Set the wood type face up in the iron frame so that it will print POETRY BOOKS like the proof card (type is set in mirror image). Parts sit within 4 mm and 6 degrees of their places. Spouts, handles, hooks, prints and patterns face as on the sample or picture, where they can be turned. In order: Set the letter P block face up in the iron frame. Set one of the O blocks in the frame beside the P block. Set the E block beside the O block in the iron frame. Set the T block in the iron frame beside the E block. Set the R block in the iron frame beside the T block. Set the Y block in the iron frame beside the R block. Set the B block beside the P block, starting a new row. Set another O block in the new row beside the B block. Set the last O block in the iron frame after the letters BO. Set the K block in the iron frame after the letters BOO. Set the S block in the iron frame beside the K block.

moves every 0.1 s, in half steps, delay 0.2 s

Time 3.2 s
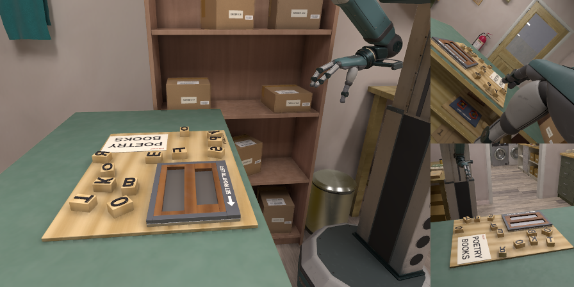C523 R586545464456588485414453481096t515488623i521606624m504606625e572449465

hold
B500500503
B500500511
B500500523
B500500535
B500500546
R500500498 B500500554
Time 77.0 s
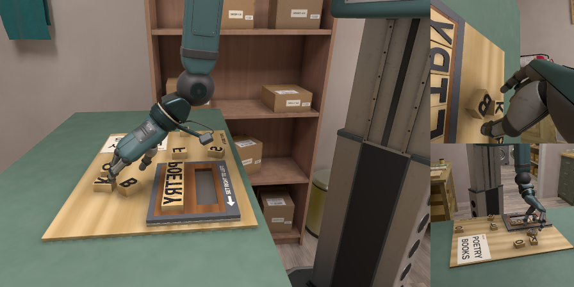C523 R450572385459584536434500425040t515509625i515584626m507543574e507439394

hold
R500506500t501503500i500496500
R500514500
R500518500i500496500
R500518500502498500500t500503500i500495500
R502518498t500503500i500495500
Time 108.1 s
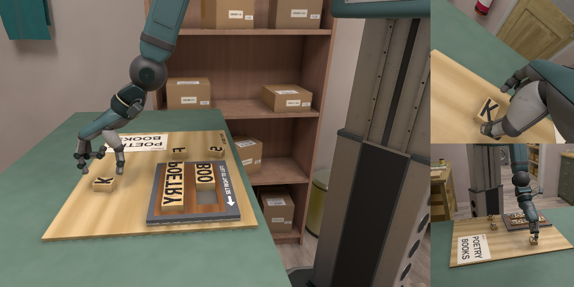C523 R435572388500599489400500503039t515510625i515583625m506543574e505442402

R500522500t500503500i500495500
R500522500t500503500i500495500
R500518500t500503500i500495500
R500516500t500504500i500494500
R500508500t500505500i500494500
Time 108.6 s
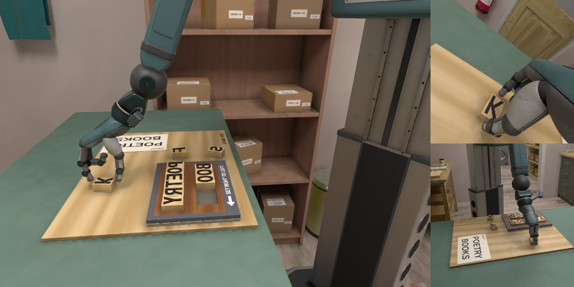C523 R435577388500599489400500503030t515514625i515574626m506543574e505447402

R500504500498502500500t500505500i500494500
R502504502492512500500t500502499i500497499
R501504504484524501500t500506499i500494498m500500498
R503504505475534503500m500500497
R503504505468538506500m500500497
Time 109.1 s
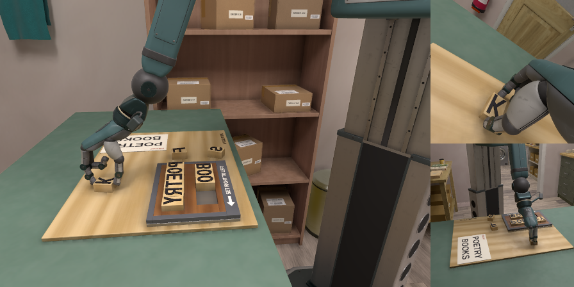C523 R435578388498598483401500512025t515517624i515570625m506543574e505449402

R503502505472532507500m500500497
R503500505480522506500
R501490504489512504500m500500497
R500478502
R500462500m500500497
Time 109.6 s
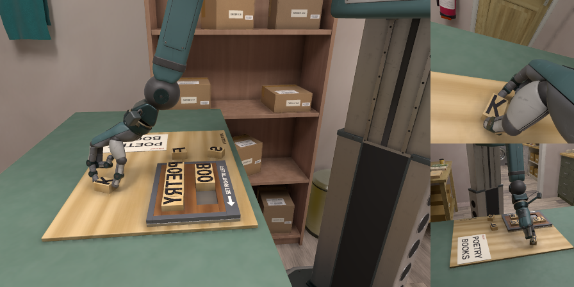C523 R435578389487593465407500536025t515517624i515570625m506544569e505449403

R502456498504496499500
R507460495511486494500
R514470492520476490500
R522480490529462485500
R529486487536450483500
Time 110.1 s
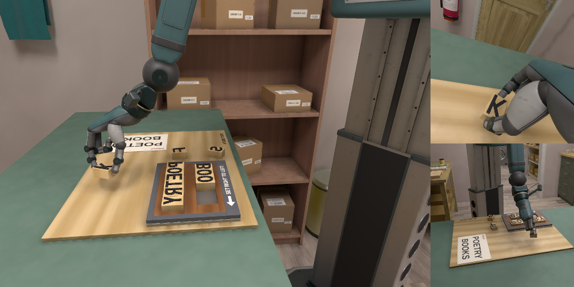C523 R437568388493596471404501527025t515517624i515570625m506544566e505438403

R534490484539442479500
R536492483537438479500
R536492483535434478500
R538494483533432478500
R540494483531430478500
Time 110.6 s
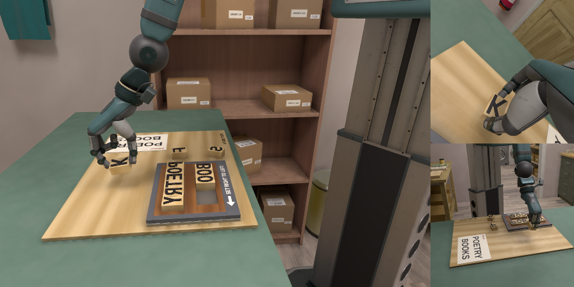C523 R447565386517598509405518476025t515517624i515570625m506544566e507431398

R540496485529430477500
R542498486525428478500
R543498486523426478500
R543500486519426475500
R543500488517426477500
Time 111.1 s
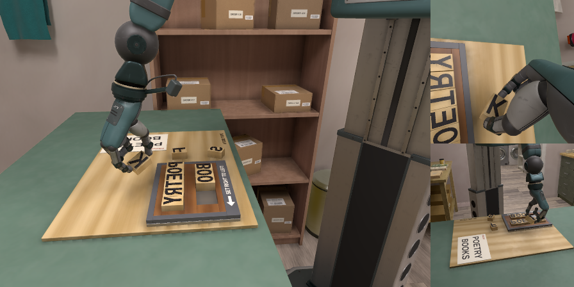C523 R458564384516587546445547431025t515517624i515570625m506544566e509429392

R545502488513426476500
R545502490511426476500
R544504492507426473500
R544504494505426473500
R544504494501426472500
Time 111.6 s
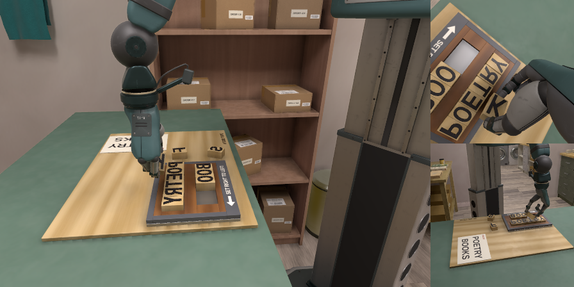C523 R470564381496579561513561422025t515517624i515570625m506544566e510431386

R544506494499428471500
R544506496496430471500
R543506498494430468500
R543508498490430467500
R539508497488434467500
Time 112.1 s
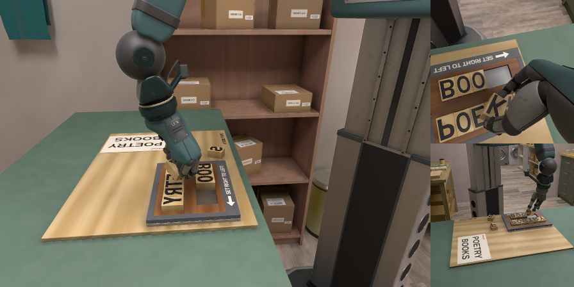C523 R481566380479584550574547452025t515517624i515570625m506544566e511433381

R537506497486438467500
R535506499486444469500
R527506499487456473500
R520506500488466477500
R515504499491476484500
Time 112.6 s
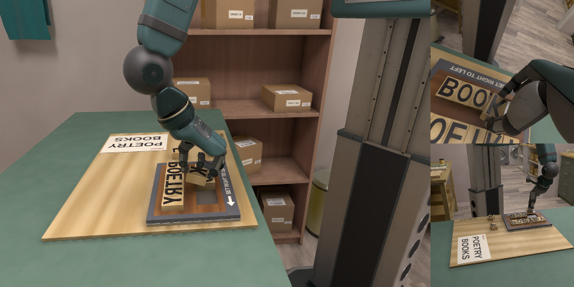C523 R491568378484595527598518496025t515517624i515570625m506544566e512437379

R508502500494486491500
hold
hold
R500500500500500500500
hold
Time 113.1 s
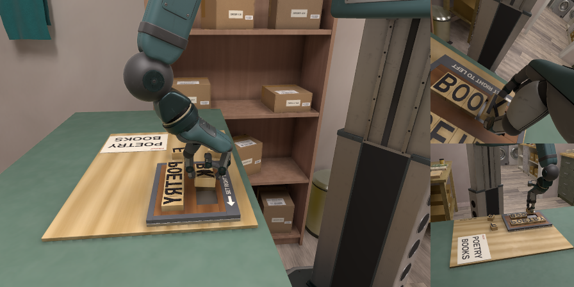C523 R493569378488597521599510508025t515517624i515570625m506544566e512439379

hold
R502506500500502502500
R504514501
R502518500
R500520502
R502518502
R502512502
